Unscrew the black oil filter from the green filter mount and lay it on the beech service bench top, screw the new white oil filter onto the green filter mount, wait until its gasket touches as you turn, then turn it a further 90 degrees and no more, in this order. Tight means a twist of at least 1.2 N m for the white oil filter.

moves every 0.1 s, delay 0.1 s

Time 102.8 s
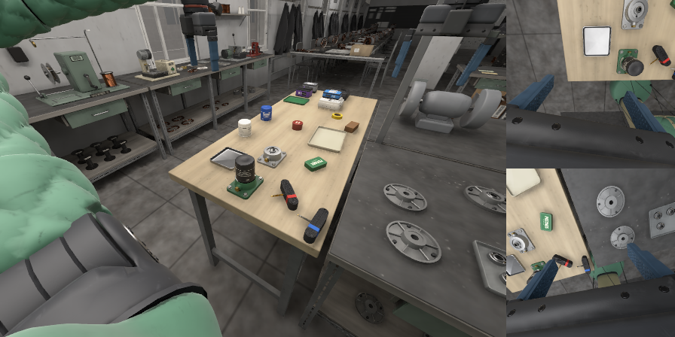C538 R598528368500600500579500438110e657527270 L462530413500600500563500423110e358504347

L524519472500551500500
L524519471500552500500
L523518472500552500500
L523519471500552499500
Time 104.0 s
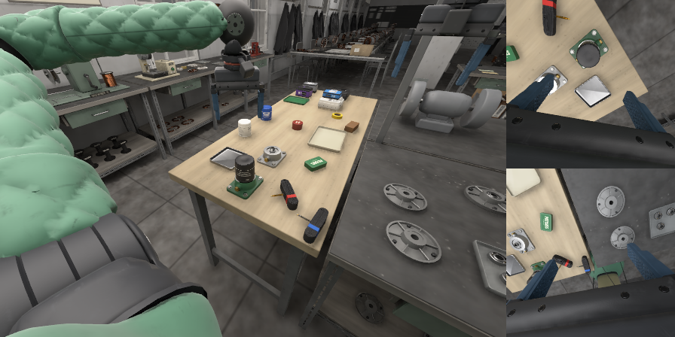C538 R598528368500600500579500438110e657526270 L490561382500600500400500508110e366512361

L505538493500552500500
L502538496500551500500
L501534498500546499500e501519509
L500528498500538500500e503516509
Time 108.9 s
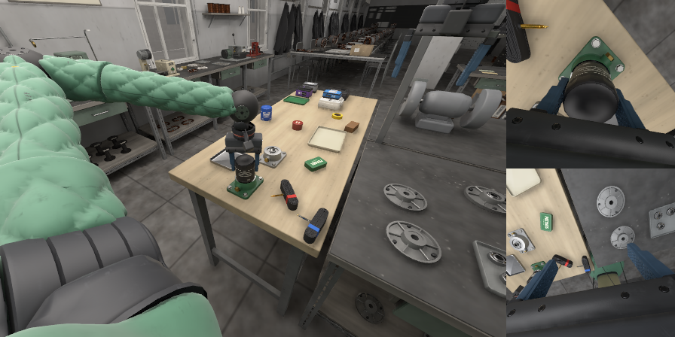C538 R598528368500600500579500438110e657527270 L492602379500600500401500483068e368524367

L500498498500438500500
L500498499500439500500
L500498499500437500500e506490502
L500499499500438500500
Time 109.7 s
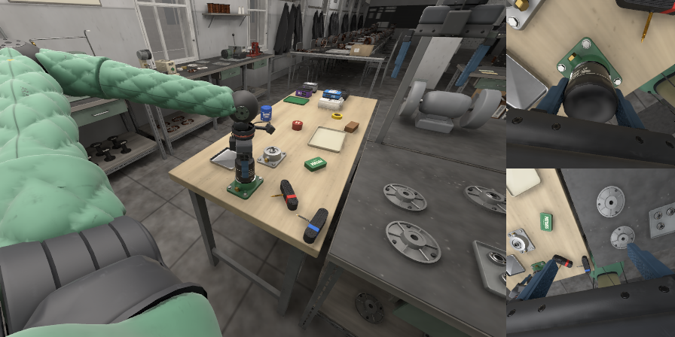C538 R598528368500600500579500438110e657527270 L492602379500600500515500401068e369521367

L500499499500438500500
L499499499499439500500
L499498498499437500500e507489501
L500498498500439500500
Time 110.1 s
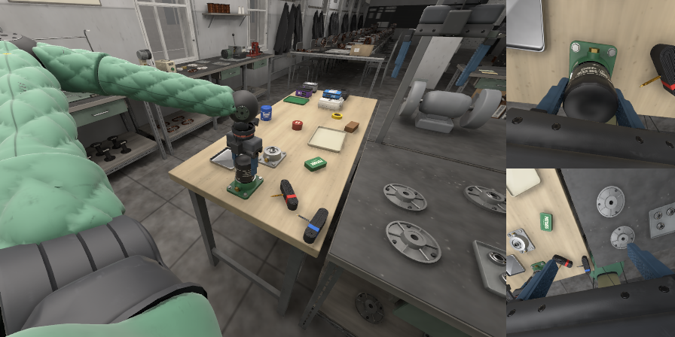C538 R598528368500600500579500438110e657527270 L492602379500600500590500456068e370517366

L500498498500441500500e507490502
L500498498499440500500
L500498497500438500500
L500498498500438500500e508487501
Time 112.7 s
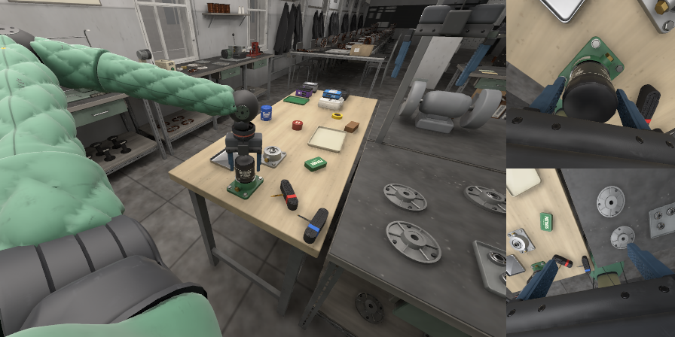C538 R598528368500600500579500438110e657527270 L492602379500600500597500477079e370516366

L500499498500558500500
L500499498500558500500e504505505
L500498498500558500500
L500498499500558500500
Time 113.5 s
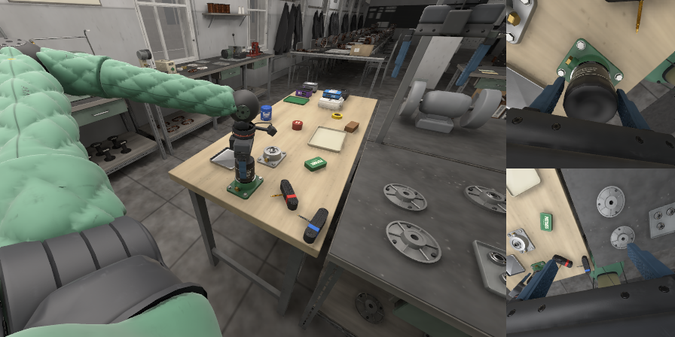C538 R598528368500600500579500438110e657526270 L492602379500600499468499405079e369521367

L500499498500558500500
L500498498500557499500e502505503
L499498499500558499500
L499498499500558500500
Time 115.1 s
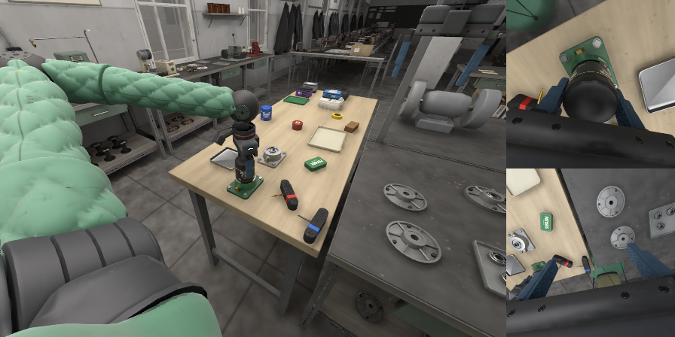C538 R598528368500600500579500438110e657527270 L492602379500600500456500590068e368526368

L500498498500441500490
L500498498500441500500e505494502
L500498498500442500500
L500498498500442501500
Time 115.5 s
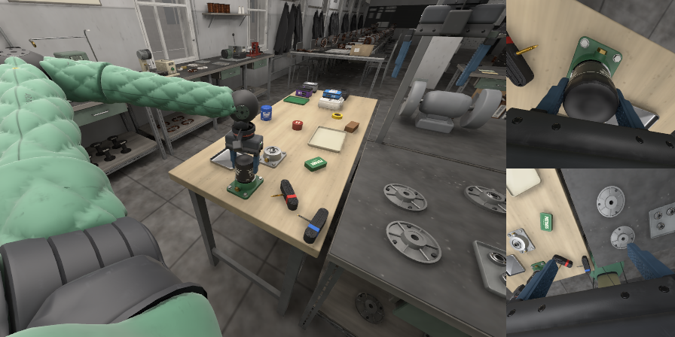C538 R598528368500600500579500438110e657527270 L492602379500600500402500519068e368525367

L501498498500440501500e507493504
L501498498500441501500
L501498498500441501500
L501498498500441500500
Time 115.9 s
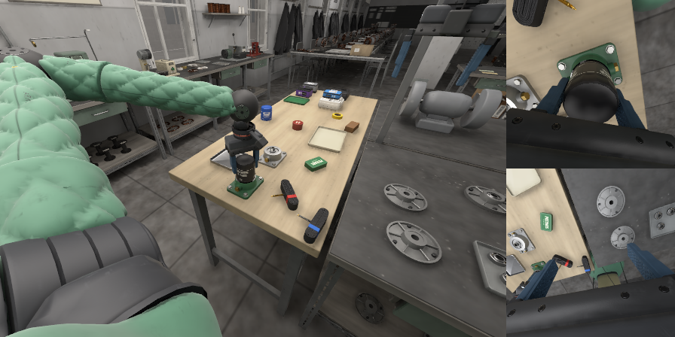C538 R598528368500600500579500438110e657527270 L492602379500600500414500448068e369525367

L501498498500441500500
L501498498500442500500e507490502
L502498498500440500500
L502498498500441500500e508490503
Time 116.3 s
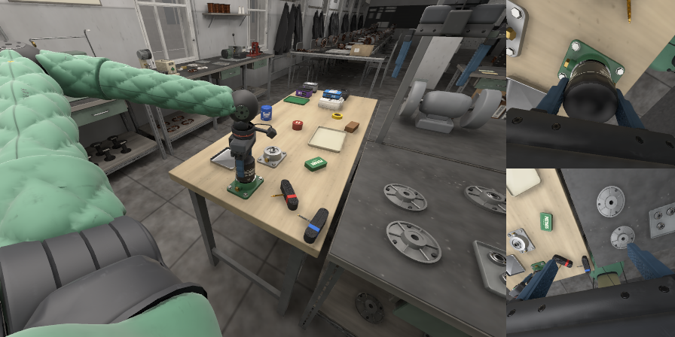C538 R598528368500600500579500438110e657527270 L492602379500600500491500400068e369521367

L502498498500441500500
L502498499500441500500e509491503
L502498499500441500500
L502498499500442500500
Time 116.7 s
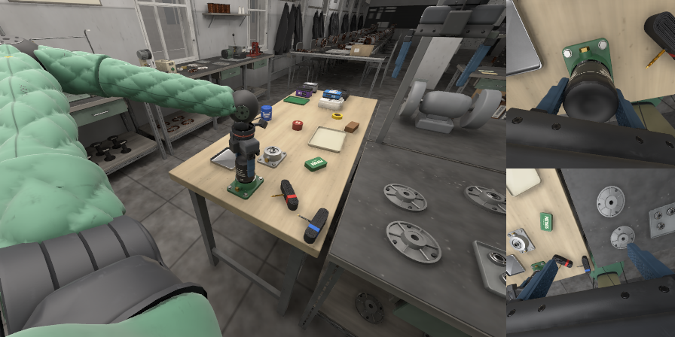C538 R598528368500600500579500438110e657527270 L492602379500600500569500427068e370519367

L502498499500442500500e508488502
L502498500500442500500
L501498500500440500500
L501498500500441500500e508488502
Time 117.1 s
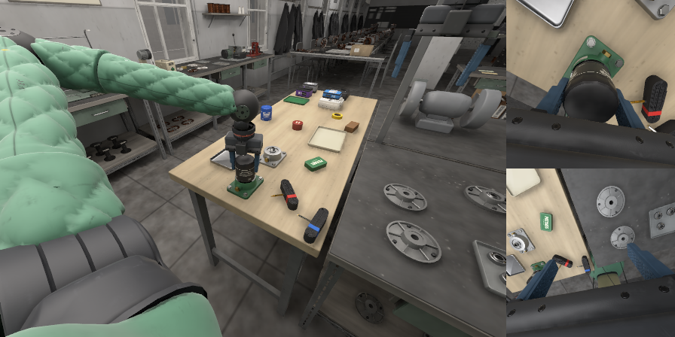C538 R598528368500600500579500438110e657527270 L492602379500600500600500501068e371515366

L501498500500441500500
L501498500500441500500
L501498500500440500500e509486501
L501498500500440500500
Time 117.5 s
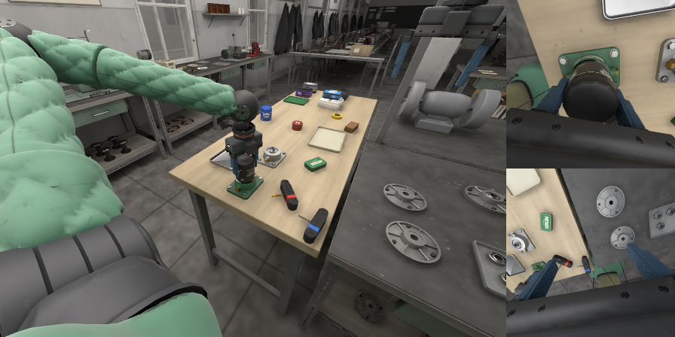C538 R598528368500600500579500438110e657527270 L492602379500600500566500575068e372511365

L500498499500445500500
L500498499500465500500
hold
hold
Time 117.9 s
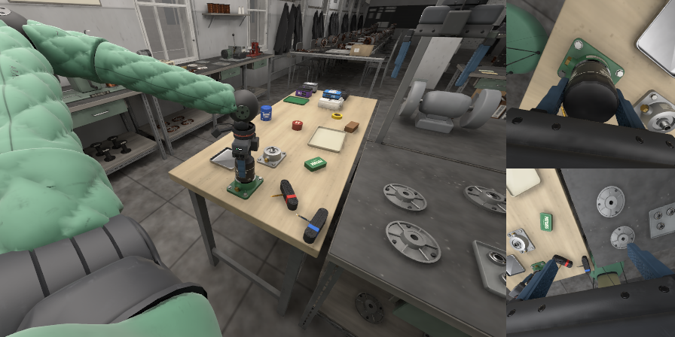C538 R598528368500600500579500438110e657527270 L492602379500600500520500598068e373507364

hold
L500498499500500501514
L500498499500504501511
L500498499500524500500e503506505
L499499499500545500500
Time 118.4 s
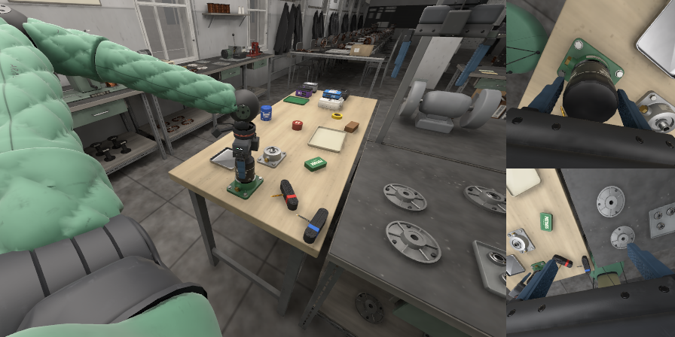C538 R598528368500600500579500438110e657527270 L492602379499600500521500598082e374506364

L499499499500556500500
L500498498500558500500e502510506
L500498498500558500500
L500499498500558500500
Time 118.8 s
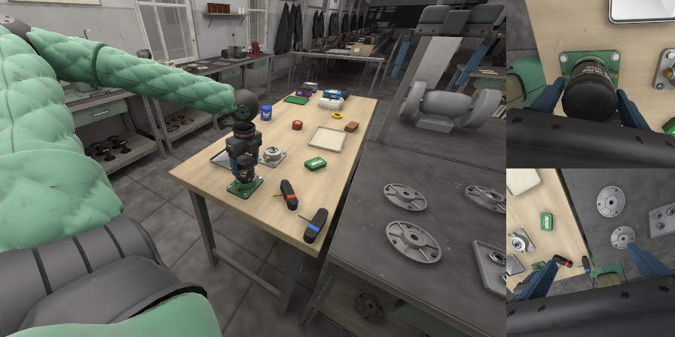C538 R598528368500600500579500438110e657527270 L492602379500600500586500551079e371513366

L500498499500558500500e503507505
L500498499500558500500
L499499499500559500500
L500499499500559500500e504505505
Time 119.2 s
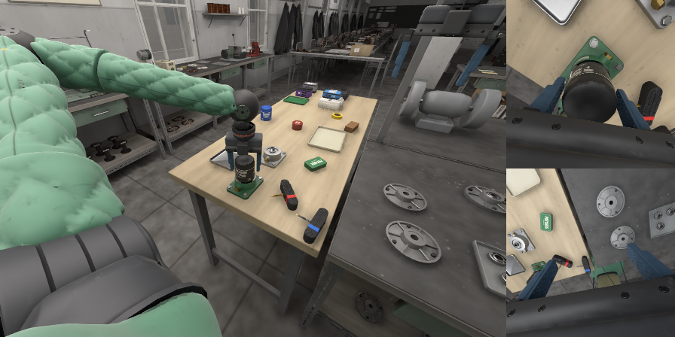C538 R598528368500600500579500438110e657527270 L492602379500600500598500481079e370516366

L500498498500558501500
L500498498500557501500e504504505
L500498498500558500500
L500499499499558500500
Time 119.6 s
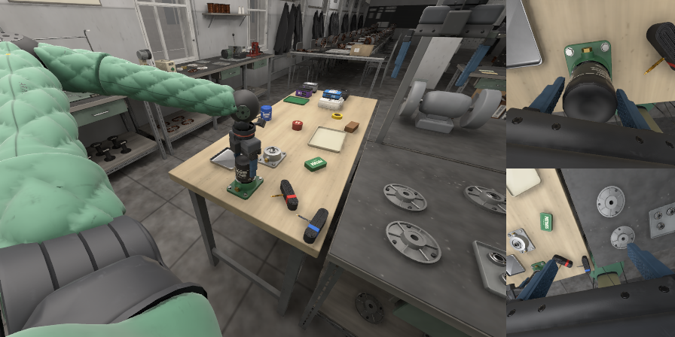C538 R598528368500600500579500438110e657527270 L492602379499600500542500409079e369520367

L500498499500558500500
L500498499500558500500e504503504
L500498498500559500500
L499499499500559500500
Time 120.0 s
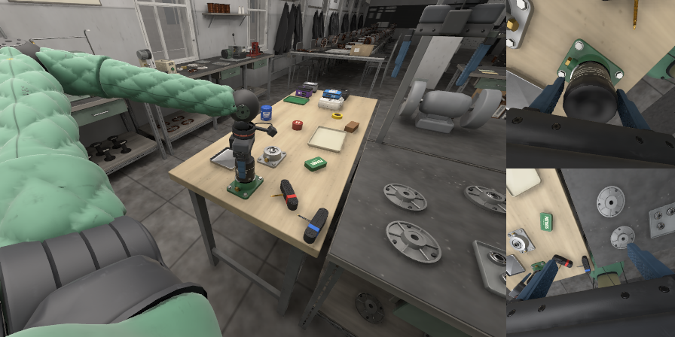C538 R598528368500600500579500438110e657526270 L492601379500600500461500408079e369522367

L500499499500558500500
L500498499500558500500e504503504
L500498498500558500500
L499499498500558500500
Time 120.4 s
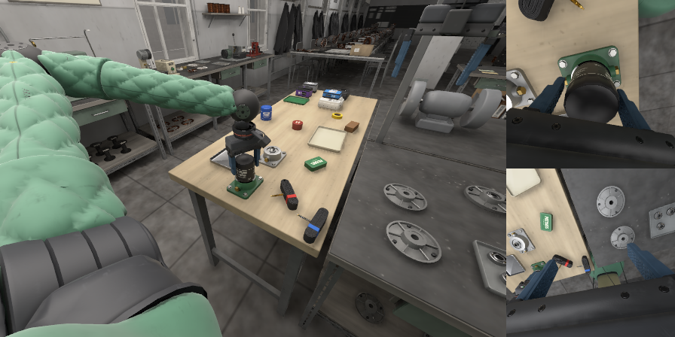C538 R598528368500600500579500438110e657526270 L492601379499600500406499467079e369524368

L500498499500558500500
L500498499500558500500e504502504
L500498499500559500500
L500499498500558500500
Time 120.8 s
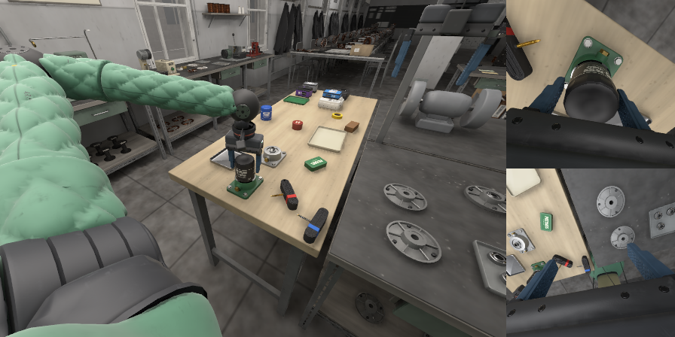C538 R598528368500600500579500438110e657527270 L492602379499600500412499547079e368525368

L500498499500558500500e503501503
L500498499500553500460
L500499499500534500460
L500498498500508500460
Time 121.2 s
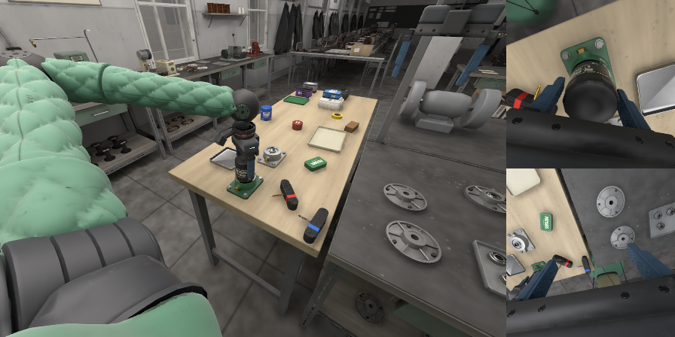C538 R598528368500600500579500438110e657526270 L492602379499600500471500596079e368526368

L500498498500478500460
L500498498500455500490e505496503
L500498498500444500490
L500498498500441500490
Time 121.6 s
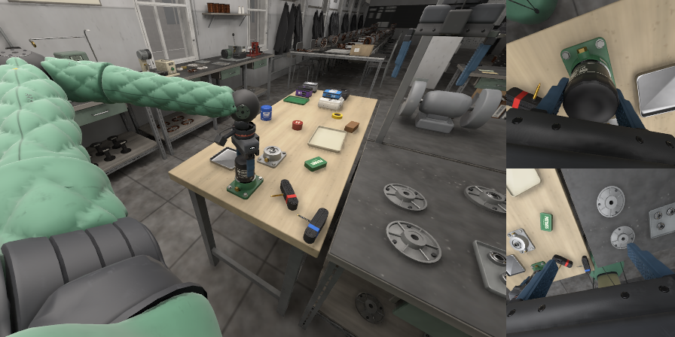C538 R598528368500600500579500438110e657526270 L492602379499600500446500584068e368526368

L500498498500442500500
L500498498501442500500e504495502
L500498498501442500500
L500498498501440500500
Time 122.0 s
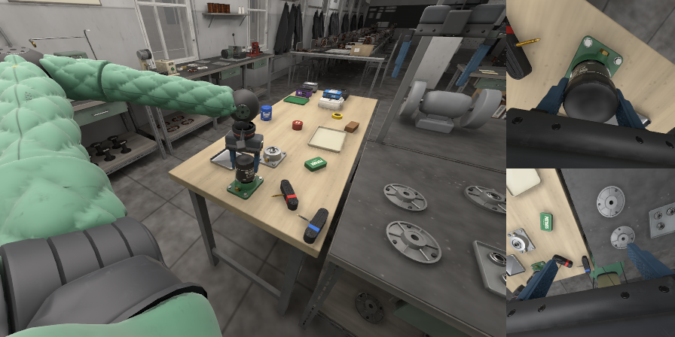C538 R598528368500600500579500438110e657527270 L492602379500600500400500506068e369524367

L501498498501442500500e506492503
L501498498501442500500
L501498498501441500500
L501498498501442500500
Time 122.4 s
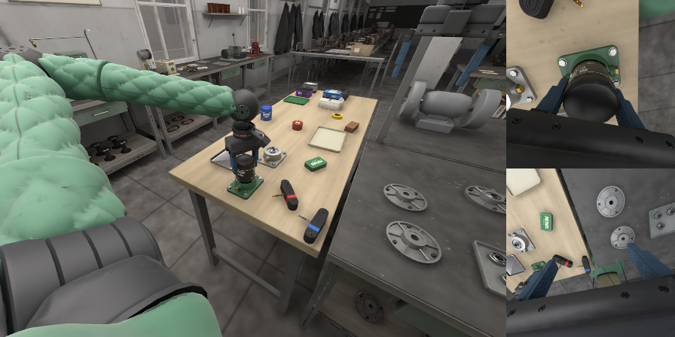C538 R598528368500600500579500438110e657527270 L492602379500600500429500430068e369523367

L502498498501442500500e508492503
L502498498501441500500
L502498498501441500500
L502498499501441500500
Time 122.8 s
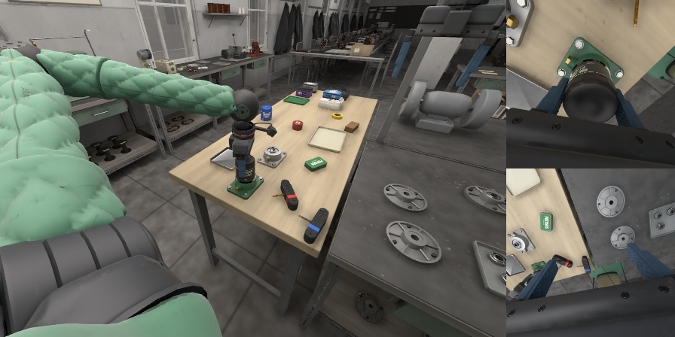C538 R598528368500600500579500438110e657527270 L492602379499600500503500400068e370520367

L502498499501441500500e506491502
L502498499501441500500
L502498500501441500500
L502498500501442500500e508487502
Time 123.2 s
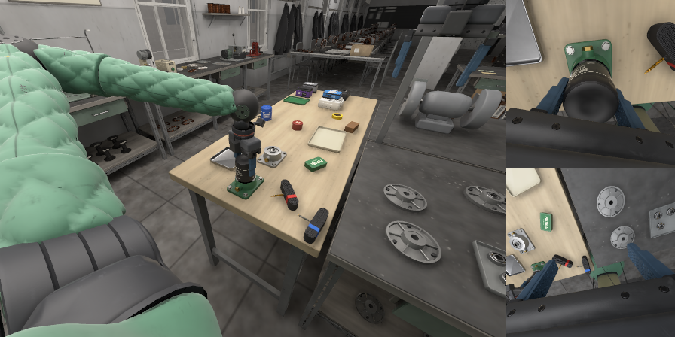C538 R598528368500600500579500438110e657527270 L492602379500600499576500435068e370517366

L501498500501441501500
L501498500501440501500e508488502
L501498500501441501500
L501498500501442501500
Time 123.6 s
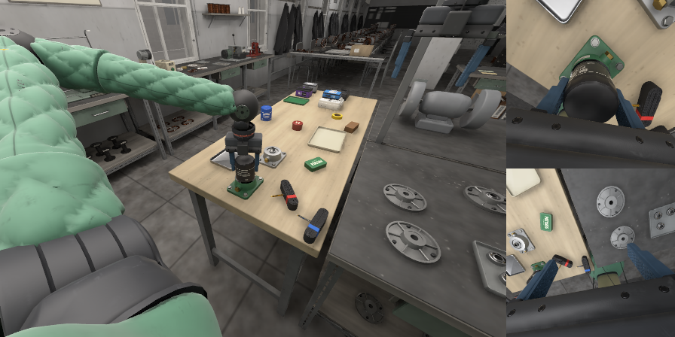C538 R598528368500600500579500438110e657527270 L492602379500600499600500504068e370515366

L500498500501441501500e512484502
L500498500501440501500
L500498500500441501500
L500498500500446501500
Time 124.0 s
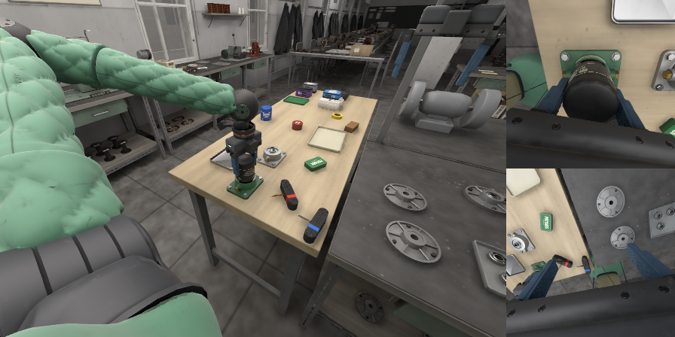C538 R598528368500600500579500438110e657527270 L492602379500600500556500583068e372510365

L500498499500464501500e510490503
L500498499500486501500
hold
hold
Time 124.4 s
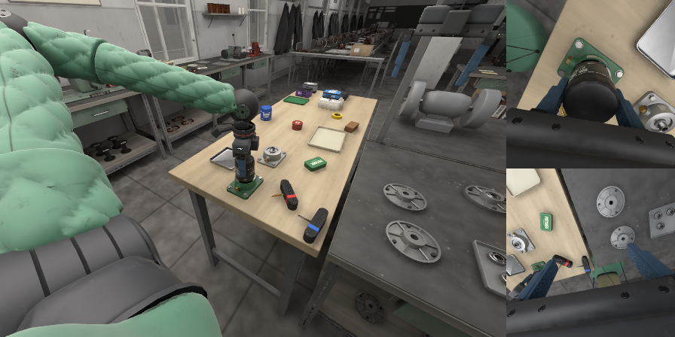C538 R598528368500600500579500438110e657527270 L492601379500600500518500598068e373508365

L499498499500502501514
L499498499500507501511
L499498499500526501500
L500498499500545500500
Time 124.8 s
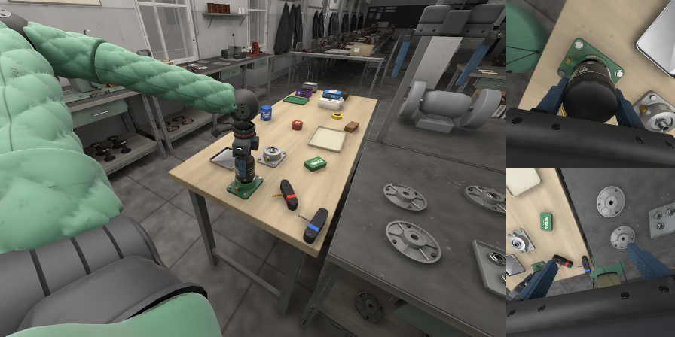C538 R598528368500600500579500438110e657527270 L492601379500600500525500597079e372508365

L500499499500557500500
L500499499500558500500e502509506
L500498498500557501500
L500498498500558501500e503508506
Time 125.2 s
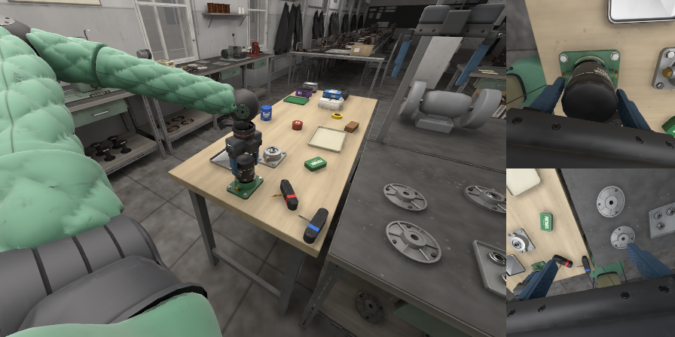C538 R598528368500600500579500438110e657527270 L492602379500600500586500551079e371513366

L500498498500559500500
L499499499499559500500
L499498499500558500500
L500498499500558500500e504505505
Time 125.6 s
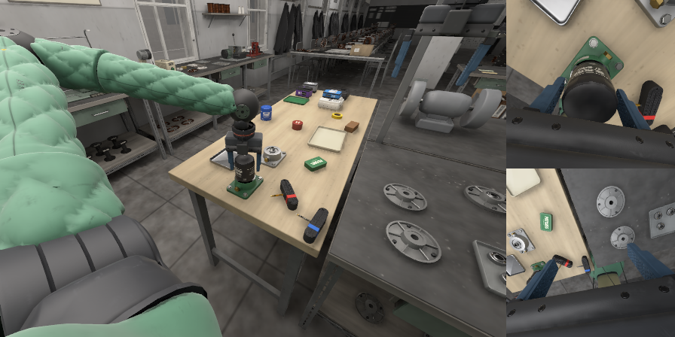C538 R598528368500600500579500438110e657526270 L492601379500600500595500470079e370516366

L500498498500558500500
L500499499500557500500
L500499499500558500500e504503504
L500498498500558501500
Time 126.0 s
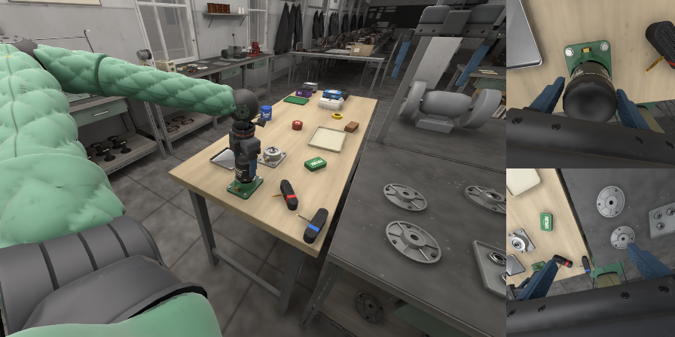C538 R598528368500600500579500438110e657527270 L492602379500600500541500409079e369520367

L500498498500557501500
L500498499500558500500e503504504
L500498499500559500500
L499499499500559500500
